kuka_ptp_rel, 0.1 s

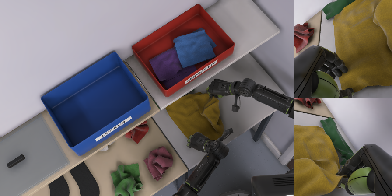R joints 41 40 -49 79 67 -39 -17, 594 -201 72, 17 13 -98, 78 59 21, 0, tips 14 41 125, 20 50 126, 3 52 126, -13 47 121, -28 49 109. L joints 37 7 -71 91 0 -94 83, 448 -24 20, 0 1 -100, -97 -26 0, 31, tips 15 -24 124, 21 -70 125, 4 -70 125, -13 -70 122, -28 -73 109. Torso joints 467. Base. Camera 50 321 1932, 36 -13 -92, -55 -83 -10

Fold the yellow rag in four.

L: GRIP(31.5)
